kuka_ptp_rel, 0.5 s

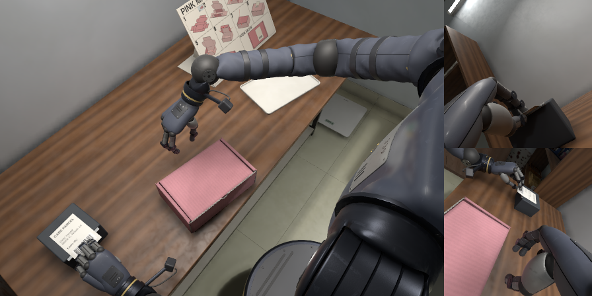R joints 54 17 -64 78 70 -62 -28, 548 32 925, 0 -1 -100, 23 97 -1, 40, tips 15 19 124, 24 74 125, 6 74 125, -10 40 66, -21 39 59. L joints -6 14 10 74 -3 33 18, 552 382 862, 91 6 -42, -42 -2 -91, 0, tips 16 -40 124, 24 -52 126, 7 -53 125, -10 -40 65, -22 -39 59. Torso joints 790. Base. Camera 136 355 1648, 36 -43 -83, -78 -63 -2

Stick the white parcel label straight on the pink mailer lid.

R: PTP_REL {A1 0.02, A2 -0.04, A3 0.00, A4 -0.06, A5 0.00, A6 -0.01, A7 -0.01}
R: GRIP(40.0)
L: PTP_REL {A1 0.07, A2 0.06, A3 -0.01, A4 -0.11, A5 0.01, A6 0.03, A7 0.04}
L: SET_thumb({thumb_x 3.4, thumb_y -17.5, thumb_z -14.5})
L: SET_index({index_x -3.8, index_y 11.2, index_z -6.5})
L: SET_middle({middle_x -1.4, middle_y 9.4, middle_z -7.3})
L: SET_ring({ring_x 0.1, ring_y 0.3, ring_z -3.6})
L: SET_little({little_x 0.1, little_y -0.1, little_z -3.5})
